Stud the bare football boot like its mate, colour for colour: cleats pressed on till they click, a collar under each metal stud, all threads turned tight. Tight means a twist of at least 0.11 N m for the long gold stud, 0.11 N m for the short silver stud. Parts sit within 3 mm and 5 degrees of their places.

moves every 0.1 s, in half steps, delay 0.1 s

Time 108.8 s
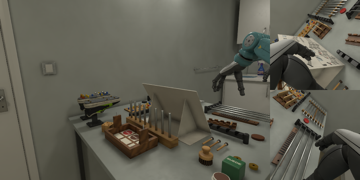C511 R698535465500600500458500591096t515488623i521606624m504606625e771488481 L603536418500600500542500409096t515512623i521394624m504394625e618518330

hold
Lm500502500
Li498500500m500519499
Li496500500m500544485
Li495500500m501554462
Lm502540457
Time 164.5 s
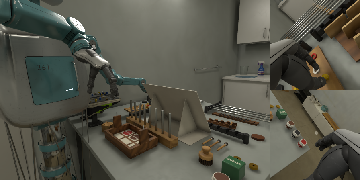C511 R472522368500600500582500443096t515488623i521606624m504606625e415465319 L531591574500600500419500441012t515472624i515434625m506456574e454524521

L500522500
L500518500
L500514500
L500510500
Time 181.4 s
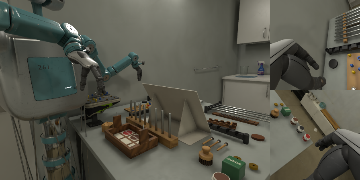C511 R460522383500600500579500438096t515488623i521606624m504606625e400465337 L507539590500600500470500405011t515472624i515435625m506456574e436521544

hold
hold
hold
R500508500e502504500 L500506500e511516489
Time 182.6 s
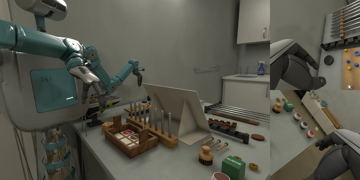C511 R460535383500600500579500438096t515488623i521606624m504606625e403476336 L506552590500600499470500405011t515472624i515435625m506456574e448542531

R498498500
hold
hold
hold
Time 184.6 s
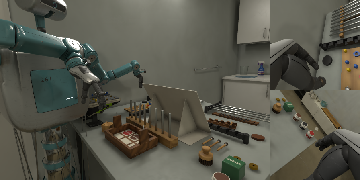C511 R460535383500600500579500438096t515488623i521606624m504606625e403476336 L510557591500600499473500404011t515472624i515435625m506456574e434528549

L535594515502476500500e549514482
L537598515502476500500e556514477
L535592515500476500500e562506477
L533582515500478498500
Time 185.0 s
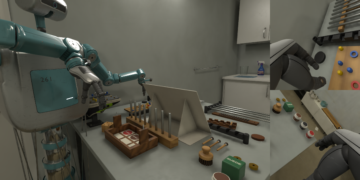C511 R460535383500600500579500438096t515488623i521606624m504606625e403476336 L517577594500600500489500401011t515472624i515435625m506456574e443530545

L529566514502486498500
L523548510502492500500
L512524505
hold
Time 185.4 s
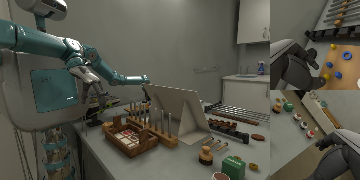C511 R460535383500600500579500438096t515488623i521606624m504606625e403476336 L522589597500600500499500400011t515472624i515435625m506456574e456529541

L500502500
hold
hold
L500510500
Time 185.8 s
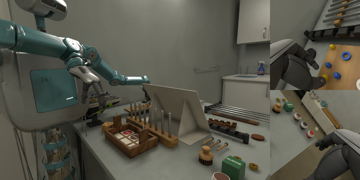C511 R460535383500600500579500438096t515488623i521606624m504606625e403476336 L523590597500600500499500400011t515472624i515435625m506456574e457529540

L500520500
L500524498
L500522498
L500520500
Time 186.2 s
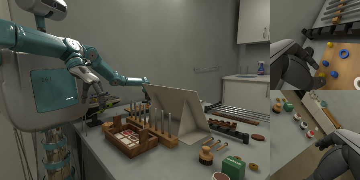C511 R460535383500600500579500438096t515488623i521606624m504606625e403476336 L523593597500600500499500400011t515472624i515435625m506456574e458530539

L500516502
L500510500
L500506500
hold
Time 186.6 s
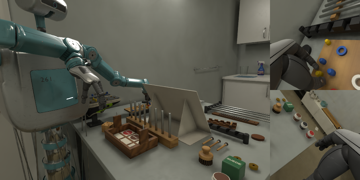C511 R460535383500600500579500438096t515488623i521606624m504606625e403476336 L522596597500600500499500400011t515472624i515435625m506456574e459530538

L500502500
L500502500
Lt500495500i500504500
hold
Lt500495500i500504500
Lt500495500i500504500
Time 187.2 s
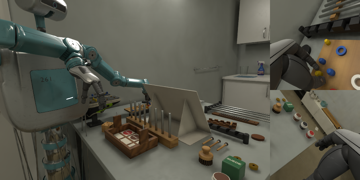C511 R460535383500600500579500438096t515488623i521606624m504606625e403476336 L523596597500600500499500400007t515469624i515437625m506457574e460530538

Lt500495500i500504500
Lt500495500i500504500
Lt500497499i500502499
Lt501492497i501506497m500500498
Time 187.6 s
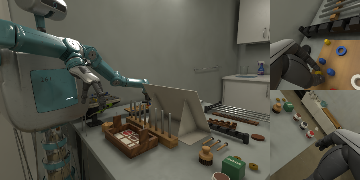C511 R460535383500600500579500438096t515488623i521606624m504606625e403476336 L523596597500600500499500400003t515466625i516441626m506457574e460530538

Lt501487495i502511496m500500497
Lt502486495i502511496m500500497
Lt501491497i501507498m500500497
Lt500496499i500504499m500500497
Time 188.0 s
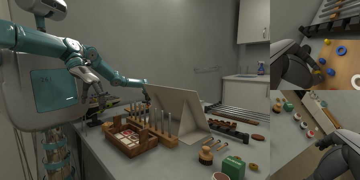C511 R460535383500600500579500438096t515488623i521606624m504606625e403476336 L523596597500600500499500400000t515464624i516442625m506456572e460530538

Lm500500497
Lm500500497
Lt501495499m500500497
L500500500m500500497
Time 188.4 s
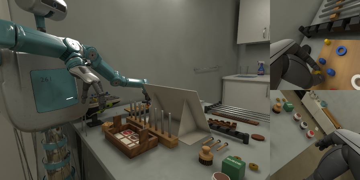C511 R460535383500600500579500438096t515488623i521606624m504606625e403476336 L523596597500600500499500400001t515465624i516441625m506456568e460530538

L500496500t501493498i501506498
L500492500t501495499i501505499m500499498
L500484500
L500478500
